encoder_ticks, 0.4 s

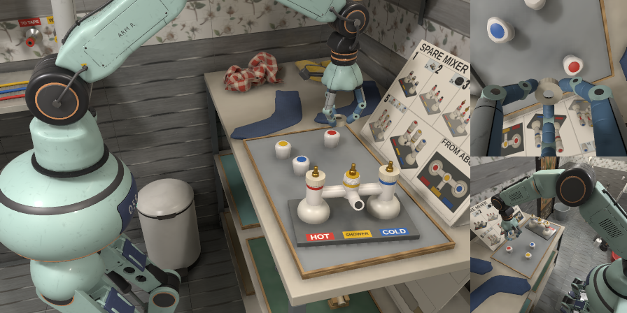R joints -14 42 70 -2 60 -33, 589 149 129, 0 1 -100, 68 73 1, 35, tips 0 -25 146, 22 12 146, -22 13 146. Torso joints 280. Base. Camera 366 -806 645, -4 84 -54, 100 1 -6
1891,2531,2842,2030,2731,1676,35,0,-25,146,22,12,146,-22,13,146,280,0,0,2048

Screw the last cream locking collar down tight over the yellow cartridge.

1993,2464,2899,2043,2744,1056,20,0,-17,143,11,6,141,-10,6,141,280,0,0,2048
